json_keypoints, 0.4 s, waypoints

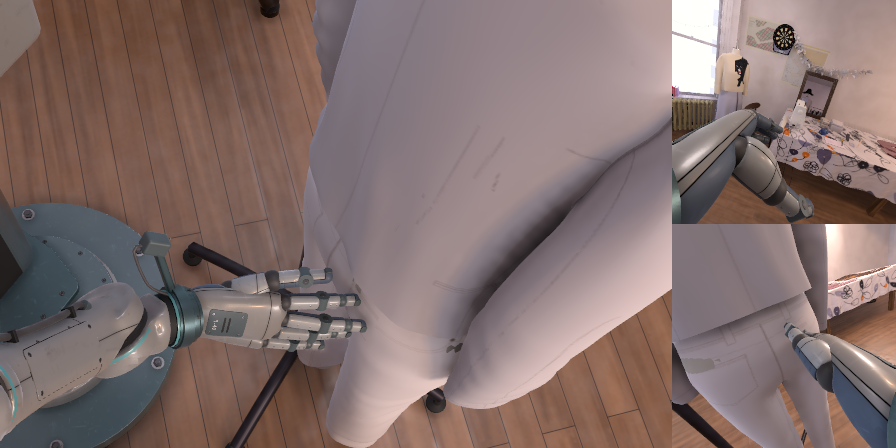R 461 90 903, -6 84 -54, 99 12 8, 28, tips 55 104 74, 26 138 95, 2 155 89, -17 141 93, -40 120 82. L 377 542 1269, 84 -10 -54, -21 -96 -16, 93, tips 15 10 122, 21 -103 119, 4 -105 123, -13 -106 119, -28 -102 98. Camera 610 -243 1878, -12 38 -92, 84 52 11
{"right": {"points": [468.4, -10.9, 968.2, 437.7, 86.9, 901.3, 485.0, 92.6, 905.0], "thumb": [55.0, 104.0, 74.0], "index": [26.1, 138.3, 94.8], "middle": [1.6, 155.3, 88.8], "ring": [-17.3, 141.4, 92.5], "little": [-39.6, 119.9, 81.5]}, "left": {"points": [276.5, 553.7, 1333.7, 365.2, 487.6, 1260.4, 389.0, 596.8, 1278.2], "thumb": [15.0, 9.8, 122.0], "index": [21.3, -103.4, 119.0], "middle": [4.0, -104.9, 122.9], "ring": [-12.6, -105.6, 119.4], "little": [-28.3, -101.5, 98.4]}}

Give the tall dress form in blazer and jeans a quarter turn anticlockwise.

{"right": {"points": [512.2, -8.8, 967.5, 476.5, 87.6, 901.4, 522.3, 95.4, 904.4], "index": [27.7, 141.4, 89.3], "middle": [4.2, 150.2, 97.3], "ring": [-17.5, 141.0, 92.5], "little": [-39.3, 119.9, 80.7]}, "left": {"points": [278.7, 555.2, 1332.5, 367.3, 489.1, 1259.1, 391.1, 598.2, 1276.7]}}
